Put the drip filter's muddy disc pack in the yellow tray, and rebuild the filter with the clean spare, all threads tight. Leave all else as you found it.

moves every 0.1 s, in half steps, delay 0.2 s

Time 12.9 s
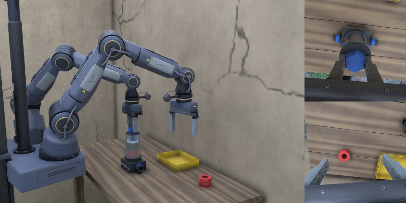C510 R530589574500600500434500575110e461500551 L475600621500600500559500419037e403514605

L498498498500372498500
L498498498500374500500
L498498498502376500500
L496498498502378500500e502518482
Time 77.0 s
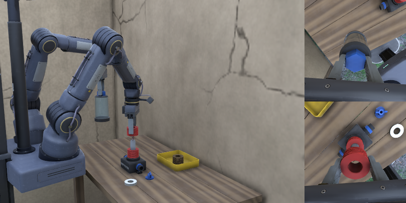C510 R475601621499600500486500401052e457497559 L432564670500600500492500400037e381496611

R498558500
R498556500
R498550500500500498500
R498546500500500498524
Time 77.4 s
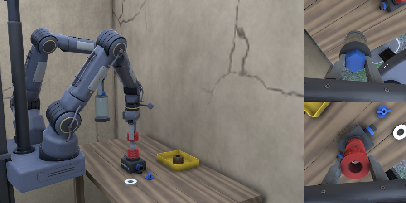C510 R475609621499600500486500401052e461500563 L432564670500600500492500400037e381496611

R496530500
hold
R498500500
hold
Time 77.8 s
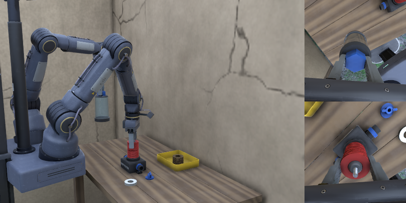C510 R475618621500600500486500401052e465503568 L432564670500600500492500400037e381496611

R498498500
hold
hold
hold
